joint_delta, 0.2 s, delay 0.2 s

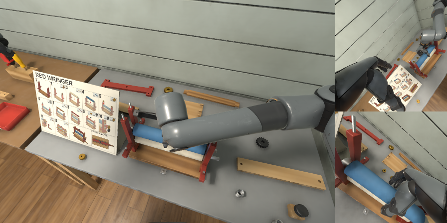R joints 68 46 -84 129 50 -91 116, 430 -5 179, -24 8 -97, 93 -27 -25, 64, tips 17 6 124, 27 87 125, 6 87 125, -16 87 121. L joints 3 77 53 128 113 -104 8, 370 349 524, 1 -1 -100, -82 57 -1, 96, tips 17 13 122, 29 -106 123, 6 -107 125, -18 -107 121. Torso joints 696. Base. Head 0 50. Camera 127 0 686, 64 0 -77, 0 -100 0

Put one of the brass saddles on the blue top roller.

R546559586548605453478491t500505500i499492500m500495500r500495500 L501502499501501501502500 B500500500
